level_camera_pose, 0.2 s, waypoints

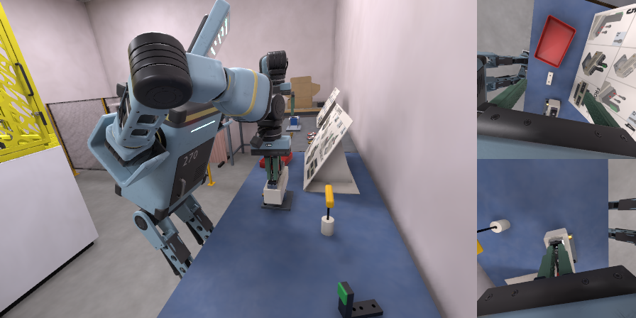R 75 291 601, 0 100 0, -94 1 33, 8. L 157 159 942, 0 100 -1, 95 0 -32, 110. Base. Camera 430, -4 35 94, 99 10 0
R519573400500600500406501533008 L539540485500600499595500468110 B500500500

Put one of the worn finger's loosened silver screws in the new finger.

R519572400501600500405501532000 L539540485499600499595500468110
